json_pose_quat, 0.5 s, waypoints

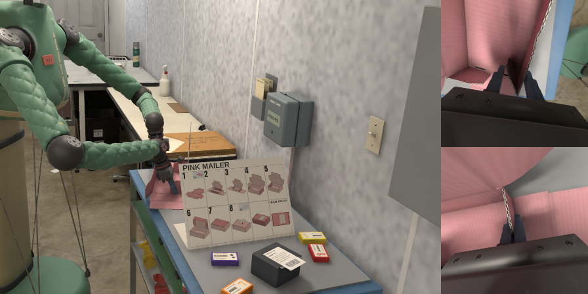R 717 -50 26, 40 9 -91, 22 -98 0, 3. L 599 111 73, 12 2 -99, -98 -19 -12, 40. Base. Camera 1149 -1908 893, -12 94 -33, 99 15 6
{"right": {"position": [0.717, -0.050, 0.026], "rotation": [0.024, -0.972, -0.105, -0.211], "gripper": 0.003}, "left": {"position": [0.599, 0.111, 0.073], "rotation": [0.047, -0.769, 0.636, -0.039], "gripper": 0.040}, "base": [0.000, 0.000, 0.000]}

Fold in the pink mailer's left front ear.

{"right": {"position": [0.716, -0.050, 0.018], "rotation": [0.022, -0.972, -0.110, -0.207], "gripper": 0.000}, "left": {"position": [0.602, 0.116, 0.104], "rotation": [0.065, -0.767, 0.635, -0.056]}}
